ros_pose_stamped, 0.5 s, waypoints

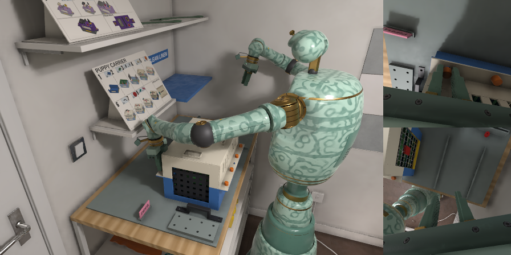R 444 -182 1277, 16 19 -97, 77 -64 0, 31. L 469 482 1035, -12 -3 -99, 36 -93 -1, 16. Base. Camera -286 1127 1728, 59 -67 -45, -76 -65 -1
right_pose: {position: {x: 0.4436, y: -0.1819, z: 1.2775}, orientation: {x: -0.899, y: -0.420, z: -0.114, w: 0.052}}
right_gripper: {position: 0.0305}
left_pose: {position: {x: 0.4688, y: 0.4815, z: 1.0351}, orientation: {x: 0.981, y: 0.181, z: -0.062, w: 0.005}}
left_gripper: {position: 0.0165}
base: {forward: 0.0000, left: 0.0000, turn_left: 0.000}

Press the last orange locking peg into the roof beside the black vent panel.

left_pose: {position: {x: 0.4686, y: 0.4805, z: 1.0158}, orientation: {x: 0.981, y: 0.181, z: -0.062, w: 0.006}}
left_gripper: {position: 0.0003}
base: {forward: -0.0001, left: -0.0001, turn_left: 0.000}
